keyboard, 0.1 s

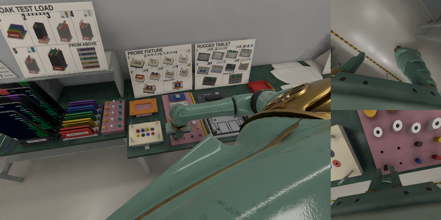R 59 644 302, 0 100 0, 99 0 16, 22. L -545 426 -141, 0 100 0, 79 0 62, 110. Base. Head -38 53. Camera 680, 0 80 60, 100 0 0

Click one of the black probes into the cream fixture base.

R> d1 f4 w1
